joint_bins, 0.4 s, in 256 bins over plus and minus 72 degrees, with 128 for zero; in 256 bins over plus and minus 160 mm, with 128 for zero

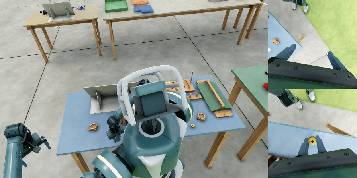R joints 72 19 -111 99 -112 68 -77, 364 -42 58, 0 -1 -100, 27 96 -1, 25. L joints 104 70 -89 101 -83 103 -149, 430 380 376, 0 0 -100, 0 100 0, 110. Torso joints 491. Base. Camera -232 333 1203, 52 -50 -69, -73 -68 -5

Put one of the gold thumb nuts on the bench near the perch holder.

128 128 128 128 128 128 128 0 128 128 128 128 128 128 128 255 128 128 127 125
